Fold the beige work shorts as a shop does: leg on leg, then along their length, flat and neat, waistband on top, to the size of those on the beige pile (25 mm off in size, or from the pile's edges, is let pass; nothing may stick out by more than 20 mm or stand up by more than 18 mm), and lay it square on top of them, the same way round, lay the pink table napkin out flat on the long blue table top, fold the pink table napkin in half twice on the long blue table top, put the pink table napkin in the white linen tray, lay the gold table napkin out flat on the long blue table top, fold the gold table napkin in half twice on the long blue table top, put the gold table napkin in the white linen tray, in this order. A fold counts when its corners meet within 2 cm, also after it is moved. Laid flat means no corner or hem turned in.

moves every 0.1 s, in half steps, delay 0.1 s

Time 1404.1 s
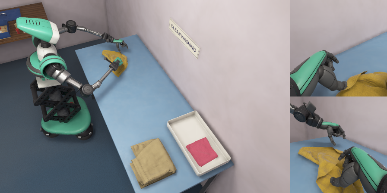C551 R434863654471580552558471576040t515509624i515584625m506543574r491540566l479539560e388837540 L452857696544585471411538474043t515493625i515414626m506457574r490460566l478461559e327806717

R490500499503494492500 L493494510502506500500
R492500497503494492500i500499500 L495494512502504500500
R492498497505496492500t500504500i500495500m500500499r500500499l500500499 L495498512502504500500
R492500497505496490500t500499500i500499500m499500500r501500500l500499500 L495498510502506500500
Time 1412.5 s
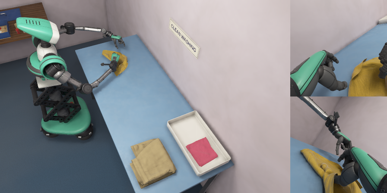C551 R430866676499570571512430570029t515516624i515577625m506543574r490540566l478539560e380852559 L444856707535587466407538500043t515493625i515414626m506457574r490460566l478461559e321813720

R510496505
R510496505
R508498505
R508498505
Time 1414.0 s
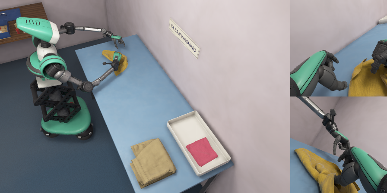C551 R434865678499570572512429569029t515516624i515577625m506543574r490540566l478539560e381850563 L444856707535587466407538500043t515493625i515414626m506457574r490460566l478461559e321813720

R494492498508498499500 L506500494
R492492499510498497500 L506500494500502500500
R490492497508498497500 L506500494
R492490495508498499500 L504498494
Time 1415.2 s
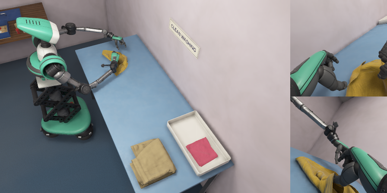C551 R429860676498558581508419558029t515516624i515577625m506543574r490540566l478539560e376856562 L447856704535587466407538500043t515493625i515414626m506457574r490460566l478461559e324813718

R492492495506500500500 L504502494500494500500
R492494495506500500500 L506500494500494500500
R492494495506498500500 L504502494498494500500
R492492495506498500500 L504502494498494500500
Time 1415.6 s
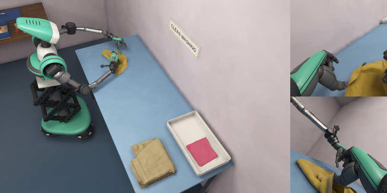C551 R428859675498555584506417555029t515516624i515577625m506543574r490540566l478539560e374857561 L448856702537587467407537496043t515493625i515414626m506457574r490460566l478461559e325812718

R490494495506500500500 L504504494500492500500
R490494495506500500500 L504504494500494498500
R490494495504498500500 L503504492500494498500
R490494497504498498500 L502506494498494500500
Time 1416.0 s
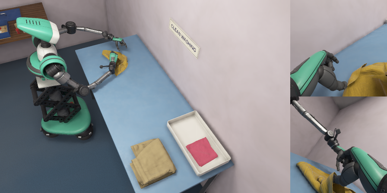C551 R426857674498551586506414551029t515516624i515577625m506543574r490540566l478539560e372859560 L449858701539587468408538491043t515493625i515414626m506457574r490460566l478461559e325810718

R492492497504498498500 L504504494500494500500
R492494495504500500500 L504506494500496500500
R492494495504500500500 L504504494500496500500
R490494495506500500500 L502504494500494500500e508478497
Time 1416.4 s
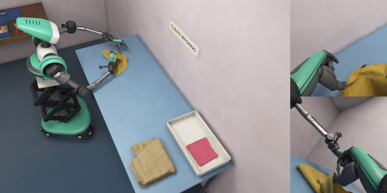C551 R424856673497549587505413549029t515516624i515577625m506543574r490540566l478539560e371860560 L450859700540586469408538487043t515493625i515414626m506457574r490460566l478461559e326808718

R490492497 L504504494e510472493
R490494495504498500500 L503506492498496500500e511476491
R492494495504498500500 L504506494498494500500e511478491
R490496495504498500500 L501508492e513476491
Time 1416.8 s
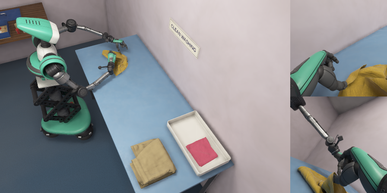C551 R422855672497546589504411546029t515516624i515577625m506543574r490540566l478539560e369861559 L450860699541586470409538484043t515493625i515414626m506457574r490460566l478461559e328804717

R490494497504500500500 L505508484500498500500e521464483
R492494495504500498500 L505510482498498500500e530454470
R492494495504500498500 L503506490500496500500e532442464
R490494495504498500500 L502500504500494500500e528448464
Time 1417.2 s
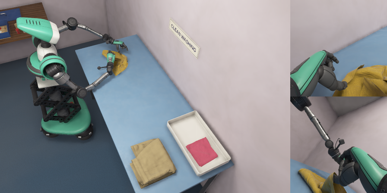C551 R420854672497544590503410544029t515516624i515577625m506543574r490540566l478539560e367862558 L451862696542586470409537481043t515493625i515414626m506457574r490460566l478461559e332797713

R490492495504498500500 L502498504500494500500
R490496495504500500500 L502506500500494500500
R492496497 L502506498
R494496498502500500500 L502504498
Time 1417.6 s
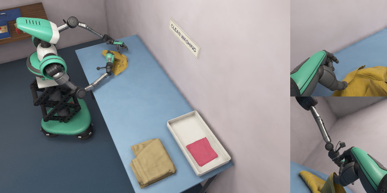C551 R418853670497541591503409541029t515516624i515577625m506543574r490540566l478539560e365863558 L452863696543586472410538477043t514493625i515414626m506457574r490460566l478461559e337788706

R496496498 L500502498500498502500
L500500498
hold
hold
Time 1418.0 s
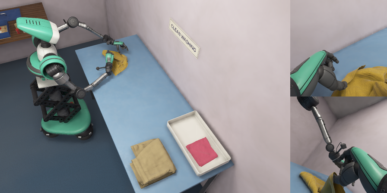C551 R417852670497541591503409541029t515516624i515577625m506543574r490540566l478539560e364863557 L452863696543586472410537476043t514493625i515414626m506457574r490460566l478461559e338787705

R500502500t500502500i500498500
Rt500505500i500495500r500500499l501500499
R500504498t501516497i502485497m500500497r500500497l501500498
R500504498t500504500i500497500m500501500r500500499l501500500
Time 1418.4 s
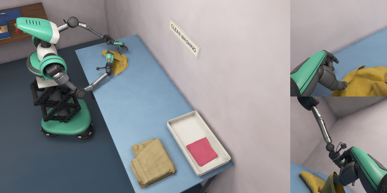C551 R418853670497541591503409541025t515519624i515574625m506543574r490540566l479539560e364863557 L452863696543586472410537476043t514493625i515414626m506457574r490460566l478461559e338787704

R498504500t500502500i500498500m500500501r500500501
R498504500t500505499i500495499m500500499r500500499l500500499
R500504498t500499500i499500500m500500501r500500501l500500501
R500504498t500502501i499498501l500500501
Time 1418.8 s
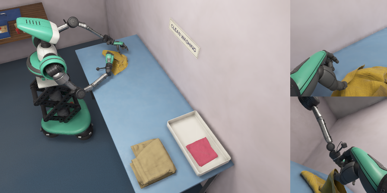C551 R417854670497541591503409541013t515527623i516566624m506543573r490540565l479539559e364864557 L452863696543586472410537476043t514493625i515414626m506457574r490460566l478461559e338787704

R500504498t499501501l500500501
R498504500t500503501i500497501
R498504500t500505500i500494500
R500504500t501507498i501492498m500500499r500500499l500500499
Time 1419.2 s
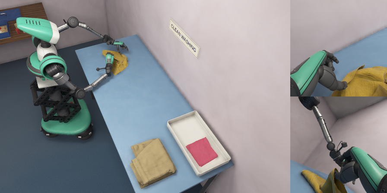C551 R417855670497541591503409541012t515528625i515566626m506544574r490540566l479539560e364864557 L452863696543586472410537476043t514493625i515414626m506457574r490460566l478461559e338787704

R500504498t500502500i500497500m500500499r500501500
Rt500503500i501495500m500499500r500501500
R498504498i500498501m500500501r500500501
Rt500504500i501495500l501500501
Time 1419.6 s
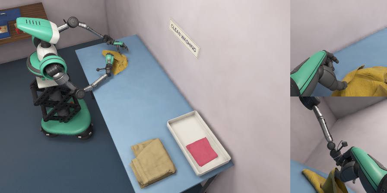C551 R417855670497541591503409541004t515533624i516560626m506543574r490541566l478539559e363864557 L452863696543586472410537476043t514493625i515414626m506457574r490460566l478461559e338787704

R500502500t499504500i500495500
Rt500504500i501494500
Rt500504500i501494500
Rt500504500i501494499r500500499
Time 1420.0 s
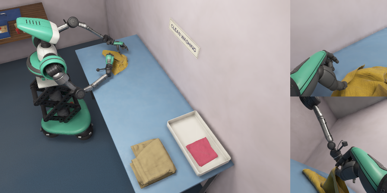C551 R417856670497541591503409541000t515537624i517554626m506544575r490540567l479539560e363864558 L452863696543586472410537476043t514493625i515414626m506457574r490460566l478461559e338787704

Rt500504500i501494498
Rt500505500
Rt500507500
Rt500508499i500496499
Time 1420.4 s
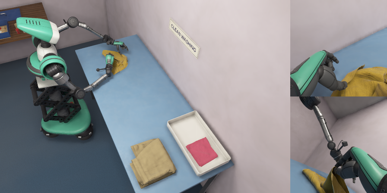C551 R417856670497541591503409541000t515538625i517551625m506544575r490540566l479539560e363864558 L452863696543586472410537476043t514493625i515414626m506457574r490460566l478461559e338787704

Rt501506498i500498499
Rt502519492i502483493m500500498r500500498l500500498
Rt504532485i506471485m500500497r500500497l500500497
Rt505541480i504466478m500500497r500500497
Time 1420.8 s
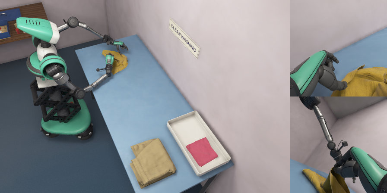C551 R417856670497541591503409541000t513542625i523547624m506544574r490540565l479539559e363864558 L452863696543586472410537476043t514493625i515414626m506457574r490460566l478461559e338787704

Rt508534483i501474483m500500497r500500497l501500497
Rt509525487m500500497r500500497
Rt510525487m500500497r500500497l501501498
Rr500500497l500500498
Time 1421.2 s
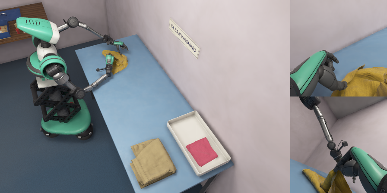C551 R417856670497541591503409541000t508554620i519537620m506546571r490540561l479539555e363864558 L452863696543586472410537476043t514493625i515414626m506457574r490460566l478461559e338787704

Rm500500497l500500498
R500498496m500500497r500501497l500500498
R500498494498502500500l500501498 L498498500498500502500
R501496490t507490504i497514505m500500497 L496496500498500504500e489510517
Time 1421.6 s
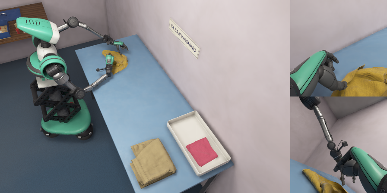C551 R417856669497541591503409541000t508554620i519537620m506547571r491540558l479540553e363864557 L452863696543586472410537476043t514493625i515414626m506457574r490460566l478461559e338787704

R501494490496504500500t507489504i497514506m500498499r499501502l500500502 L496496502498500504500e489514519
R503494490496504500500t510518490i503485491m500497500r499501503 L496496502496500506500e489514517
R501496490496504500500t511524486i505479487m500499498r499501500l500501500 L496496502496500506500e489514517
R503496488496504500500t509515493i503488493r500501497l500501498 L496496500498500504500
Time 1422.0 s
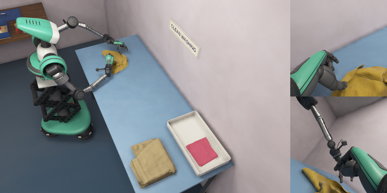C551 R418855667499543590504410543000t508552621i519540621m506546569r490541559l478540554e363864554 L451863696540587471409533476043t514493625i515414626m506457574r490460566l478461559e336789708

R501496488496504500500t506489505i498514506m500500497r500501497 L496500498498500504500
R501494490498504502500t506495503i500508504m500500497r500501497l500501498 L498496500498500504500
R501496490498504502500t506494503i500509503r500501499 L496496502496500506500
R501496490496504500500t506491503i500510503m500497500r500499503l501499502 L496494504
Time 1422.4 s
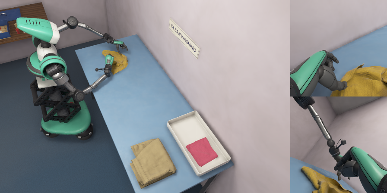C551 R418854665501545589506411545000t508550621i519542622m506547567r490542556l478541552e363864551 L451862696537588470408530475043t514493625i515414626m506457574r490460566l478461559e335792710

R503496490496504500500m500497504r500498506l501498505 L496496504498500504500
R503494488496504500500t505493503m500497506r500498507l501498506e507490480 L496496502498500506500
R501494488496504500500m500499506r500499505l500499505e507490480 L496496500496500506500
R499494490r500500504e505492482 L496494500496500504500
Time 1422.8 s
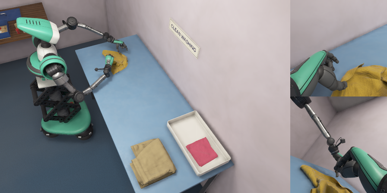C551 R419854662504548588508412548000t508547622i519543623m506543570r490540562l479539557e364863547 L450862697532589468406525475043t514493625i515414626m506457574r490460566l478461559e333795712

R501498490496504500500i500509502m500500502l500500502e503494484 L494498502498500504500
R503496490496504500500t504495502m500500501e503494484 L496496502498500506500
R501494488496504500500m500500501 L496496500498502506500
R501496488496504500500t504495502i501509503 L496496500496502504500
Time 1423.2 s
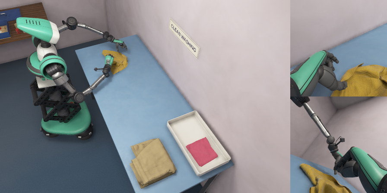C551 R420853660506550586509414550000t508547622i519543623m506543573r490541565l478539559e365861544 L449861697529590466406521475043t515493625i515414626m506457574r490460566l478461559e332795713

R501494490496504500500 L496496500496500504500
R503496490 L498496500498500506500
R501496490498504500500r500500501 L498496500498500506500
R501496490496504502500 L496496500496500504500
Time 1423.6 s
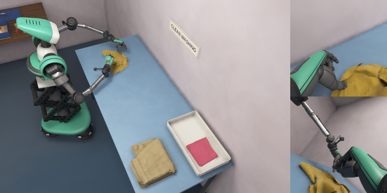C551 R420852658508552585511415552000t508546623i520545624m506543574r490541565l478539559e365859540 L448860697525590464405517475043t514493625i515414626m506457574r490460566l478461559e332797714

R501494490496504502500 L496496500496500504500
R501494490496504500500t503495501 L496496502498500506500
R503496488496504500500i501507502 L496496500498500506500
R503496488496504500500 L496494500498500504500
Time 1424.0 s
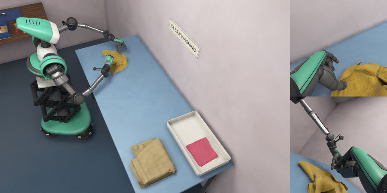C551 R421851656510555583513417554000t508545623i520546624m506543574r490541566l478539559e366857536 L447860697522590463404513475043t514493625i515414626m506457574r490460566l478461559e332797714

R501494490 L496496500498500504500
R499496492498502500500t503498501 L496496502498500504500
R502498494498502500500t502499501
Ri501506501r500500499
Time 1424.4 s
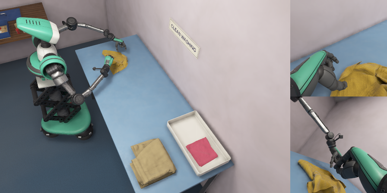C551 R421851653512557582514418555000t509543623i520546624m506543574r490541566l478539559e367855533 L446859697519590461404510474043t514493625i515414626m506457574r490460566l478461559e332797714

Rt502498501
R498498500t502497501i500507502
hold
Rr500500501
Ri500504501
Rt502501500i501502500
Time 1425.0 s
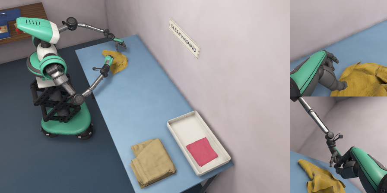C551 R421851653512557581514418555000t510541624i520548625m506543574r490541566l478539559e367855533 L446859697519590461404510474043t514493625i515414626m506457574r490460566l478461559e332797714

Rt502503500i501501500
Rt502504499i501501500r500500499
Rt502500500i500505501
Ri499505501
hold
hold
Rt501501500r500500501
Ri500503501
hold
Rt502501500
Rt502502500i500502500
Rt502502500i500501500
Rt502501500i500502500r500500499
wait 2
Rt502501500r500500501
Rr500500501
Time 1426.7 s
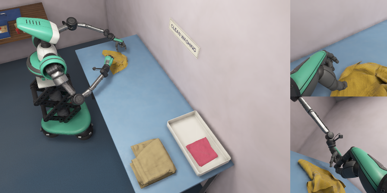C551 R421851653512557581514418555000t510541624i520548625m506543574r490540566l478539559e367855533 L446859697519590461404510474043t514493625i515414626m506457574r490460566l478461559e332797714

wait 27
Rt503502500
hold
hold
hold
hold
hold
hold
hold
Rt502501500
hold
hold
hold
hold
hold
hold
hold
hold
hold
hold
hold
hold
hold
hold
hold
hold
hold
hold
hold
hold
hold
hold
Rt502502500
hold
hold
hold
hold
hold
hold
hold
hold
hold
hold
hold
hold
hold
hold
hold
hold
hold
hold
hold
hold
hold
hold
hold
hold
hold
Ri499502500
hold
hold
Ri500502500
hold
hold
Rt502501500
hold
hold
hold
hold
hold
hold
hold
hold
Ri500503501
hold
hold
hold
Rt502502500i501500500
Rt502502499
Ri500501500
Rt502500500
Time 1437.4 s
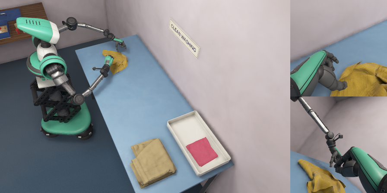C551 R421851653512557581514418555000t510542625i520550625m506543574r490540566l478539559e367855533 L446859697519590461404510474043t514493625i515414626m506457574r490460566l478461559e332797714

hold
R502500498498502500500 L500500500
R504500496496504502500t502500500i500505501 L502500500500500498500
R504498494494506504500t502499500i500505501 L502500498502498496500
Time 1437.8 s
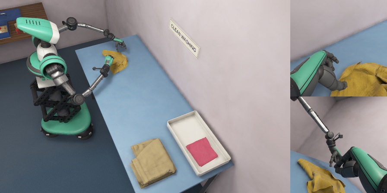C551 R421851653513558581515418556000t510541625i520548625m506543574r490540566l478539559e368855532 L446859697519590461404510474043t514493625i515414626m506457574r490460566l478461559e332797714

R505498492494506504500t502494500i499511501 L502500498504496494500
R507500492492508505500 L502500498506496494500
R507500492492508505500t502502500i500502500 L502502498506498494500
R507500492492508503500t501499500i499502500 L502500498504498494500
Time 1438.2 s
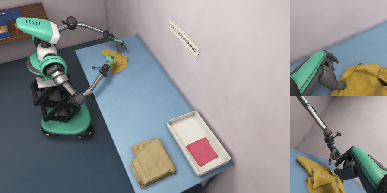C551 R423851652514561578520421558000t512537625i519556626m506543574r490540566l478539559e371849528 L447859697523590464405514473043t514493625i515414626m506457574r490460566l478461559e332795714

R506502494492508505500t502495500i499504500 L502502498504498496500
R505500492492506505500 L502500498506498494500
R507502492492506505500i498504500 L502500498504498494500e504488496
R507502492494508504500t500499500e500496496 L500502498504498494500e502494498
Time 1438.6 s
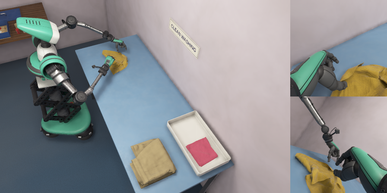C551 R424851650517566573526426562005t514533625i518561626m506543574r490540566l478539559e377840523 L448860697528590468406520472043t514493625i515414626m506457574r490460566l478461559e332792713

R506502494494508504500t501496500i498504500e492510501 L500506496504498496500e498504502
R506502494492508505500 L500506496504498496500e496514506
R508502493492508505500 L500506498504498496500e495518508
R507502492492508505500 L502500500504496494500e493516508
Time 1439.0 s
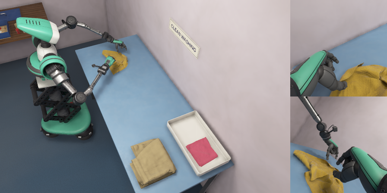C551 R426852648518570569531429563009t515529625i516564626m506543574r490540566l478539559e376841523 L448861696531590470407523471043t514493625i515414626m506457574r490460566l478461559e332793713

R507504492492508505500t500497500i499503500 L502500498503496492500
R506502494492508505500i499504500 L502502498504498494500
R506504494492508505500 L500506498504498496500
R508504493492506505500 L502502498506498494500e498514504
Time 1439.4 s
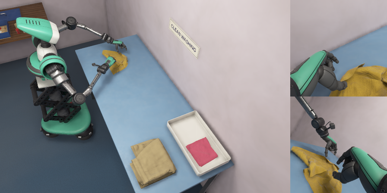C551 R427853646520575563538434565014t515526625i515567626m506543574r490540566l478539559e373845525 L448861696536589473409528470043t514493625i515414626m506457574r490460566l478461559e330796715

R508504493492506505500i500500499 L502502498505496492500
R508502493492508505500t500496500i500503500 L504502498504498494500
R506504494492508505500 L502504498504498494500
R506504494494508504500i500503500 L502502498504498494500
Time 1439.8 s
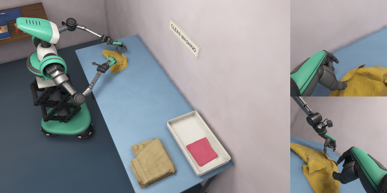C551 R429854645520579558544440567017t515524625i515569626m506543574r490540566l478539559e372847526 L449862696541588477411533469043t514493625i515414626m506457574r490460566l478461559e329800716

R508504493494508504500 L500504500504498496500
R506504494494508504500 L502502500502498496500
R506506494494508504500 L502502498
R506506494494508504500 L502504498
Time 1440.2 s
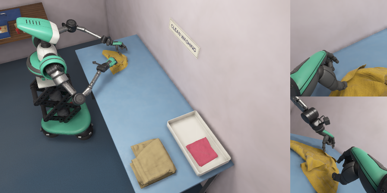C551 R430855643521582554549444566020t514522625i515571625m506543574r490540566l478539559e372848528 L450863695544587479413537468043t514493625i515414626m506457574r490460566l478461559e328804717

R508506493496508506500 L502502498
R506506494496508506500 L502502498
R506508494496506506500 L502502498
R506508496496506504500 L502504498
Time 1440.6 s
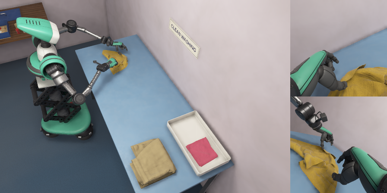C551 R432857642520584550555448565020t514522625i515571625m506543574r490540566l478539559e371850529 L450863695544587479413537468043t514493625i515414626m506457574r490460566l478461559e328805716

R506508496496506504500 L502504498
R504508496496506504500 L502504498
R506508494496506506500 L500504498
R506508496496506506500 L500504498
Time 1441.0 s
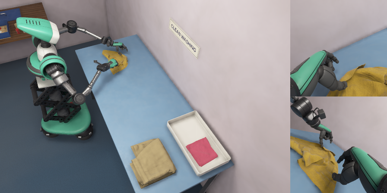C551 R433859641519586547560452564020t514522625i515571625m506543574r490540566l478539559e371851530 L451864695544587479413537468043t514493625i515414626m506457574r490460566l478461559e329806716

R506506496496506504500 L500504498
R504508496496506504500 L502504498
R504508496496506504500
R504508496496506504500 L502502500
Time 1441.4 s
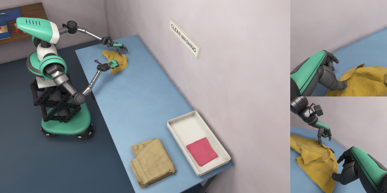C551 R434861639518588544565456562020t514522625i515571625m506543574r490540566l478539559e371851531 L451865694544587479413537468043t514493625i515414626m506457574r490460566l478461559e329807715

R506508496496506504500 L502504500
R506510496496506504500
R506510496498506504500 L500504498
R504508496498506504500 L500504498
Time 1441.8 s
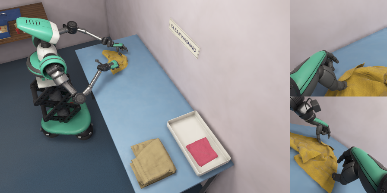C551 R435863639517590541568459561020t514522625i515571625m506543574r490540566l478539559e371852532 L451866694544587479413537468043t514493625i515414626m506457574r490460566l478461559e330808715

R504508496496506504500 L500504498
R504508498496506504500 L502504498
R504510498496506504500 L502504498
R504510498498506504500 L502504498
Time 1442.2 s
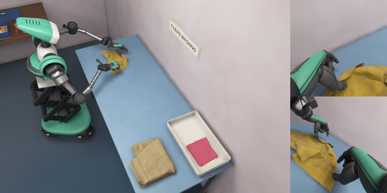C551 R436865638516591538572463558020t514522625i515571625m506543574r490540566l478539559e371853533 L452867694544587479413537468043t514493625i515414626m506457574r490460566l478461559e330809714

R504508496498504504500 L500502498
R504510496496504504500 L500504498
R504510496496506504500
R504510498496506504500 L502504498
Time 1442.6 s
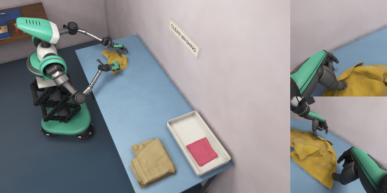C551 R437867637514592536576467556020t514522625i515571625m506543574r490540566l478539559e371853534 L452868693544587479413537468043t514493625i515414626m506457574r490460566l478461559e330809714

R504508498498504504500
R502504498498502502500 L500502500
hold
hold
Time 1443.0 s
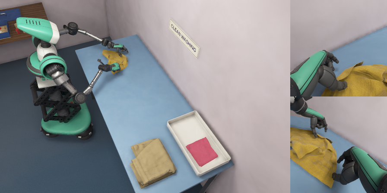C551 R438869636513593534578469555020t514522625i515571625m506543574r490540566l478539559e371854536 L452869693544587479413537468043t514493625i515414626m506457574r490460566l478461559e331810714

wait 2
R500502500 L500500500
R498504502 L500502498
R496506502 L500504498
R496508502 L500504500502500500500
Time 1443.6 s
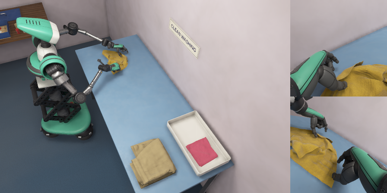C551 R437869636513593534578469555020t514522625i515571625m506543574r490540566l478539559e371854536 L452869693544587479413537468043t514493625i515414626m506457574r490460566l478461559e331810714

R496510502 L498504500
R494510502502502500500 L498504500
R496508500
R496504500 L500500500
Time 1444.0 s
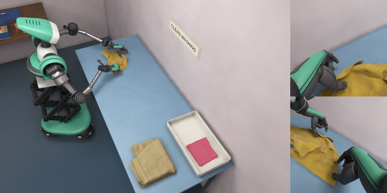C551 R436872637513593535578469554020t514522625i515571625m506543574r490540566l478539559e370855536 L452870693544587480413537469043t514493625i515414626m506457574r490460566l478461559e330811714

hold
hold
R500500500 L500500500
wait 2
L498500500
L498502500
L500504500
